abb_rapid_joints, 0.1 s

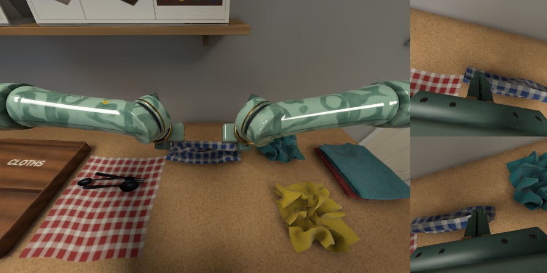R joints 112 33 -102 126 89 -99 128, 508 -101 927, 55 1 -83, 0 -100 -2, 2. L joints 111 35 -101 126 89 -100 125, 512 113 928, 55 0 -83, 0 -100 0, 2. Torso joints 232. Base. Head 0 46. Camera 194 0 1267, 70 0 -72, 0 -100 0
T_ROB_R: MoveAbsJ [112.3,33.2,-101.8,126.1,88.8,-98.5,128.0], vmax, fine, tool0;
T_ROB_R: g_MoveTo 1.9;
T_ROB_L: MoveAbsJ [111.4,35.1,-100.7,126.1,89.2,-99.6,125.3], vmax, fine, tool0;
T_ROB_L: g_MoveTo 2.0;
Set_torso [231.7];
Set_base [0.0,0.0,0.0];
Set_head [0.0,45.8];

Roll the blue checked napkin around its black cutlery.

T_ROB_R: MoveAbsJ [111.4,33.0,-104.2,131.1,84.9,-101.0,134.8], vmax, fine, tool0;
T_ROB_R: g_MoveTo 3.4;
T_ROB_L: MoveAbsJ [110.3,35.1,-103.0,131.0,85.2,-101.8,131.7], vmax, fine, tool0;
T_ROB_L: g_MoveTo 3.4;
Set_base [0.1,0.0,0.0];
